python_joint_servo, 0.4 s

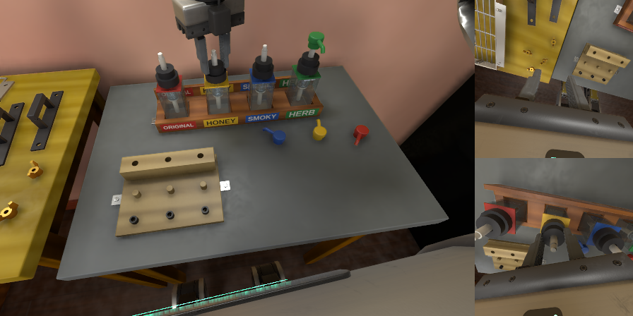R joints 106 12 -107 68 110 -84 33, 523 -50 948, -1 1 -100, 34 -94 -1, 35. L joints 115 68 -83 113 112 -113 -128, 350 300 1072, 0 0 -100, 3 -100 0, 45. Torso joints 351. Base. Head -11 56. Camera 109 -14 1211, 55 -11 -83, -20 -98 0
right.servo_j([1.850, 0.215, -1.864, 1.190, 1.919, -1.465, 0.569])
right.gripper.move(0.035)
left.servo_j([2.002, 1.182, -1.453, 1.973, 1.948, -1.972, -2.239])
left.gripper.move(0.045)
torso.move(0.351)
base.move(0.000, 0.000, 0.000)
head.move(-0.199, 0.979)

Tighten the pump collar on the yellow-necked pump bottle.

right.servo_j([1.901, 0.201, -1.950, 1.193, 1.997, -1.413, 1.337])
right.gripper.move(0.029)
left.servo_j([2.004, 1.181, -1.451, 1.970, 1.950, -1.975, -2.239])
torso.move(0.349)
